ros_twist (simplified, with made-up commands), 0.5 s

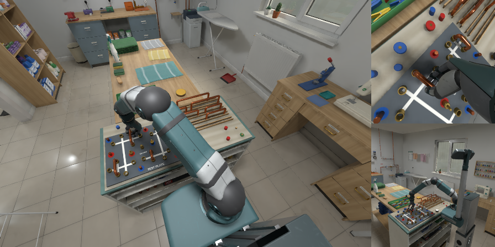R 585 294 80, 0 60 -80, 0 -80 -60, 11, tips 15 34 124, 23 59 125, 6 60 125. Base. Head -21 51. Camera 11 146 792, 58 -22 -78, -35 -94 0

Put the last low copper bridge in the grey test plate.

twist: {linear: {x: 0.001, y: 0.002, z: -0.005}, angular: {x: 0.00, y: 0.00, z: 0.00}}
gripper: {position: 0.000}
thumb: {thumb_x: 0.001, thumb_y: -0.010, thumb_z: 0.005}
index: {index_x: 0.002, index_y: 0.003, index_z: 0.002}
middle: {middle_x: 0.002, middle_y: 0.005, middle_z: 0.002}
cmd_vel: {linear: {x: 0.000, y: 0.000}, angular: {z: 0.000}}
head: {pan: 0.00, tilt: 0.00}
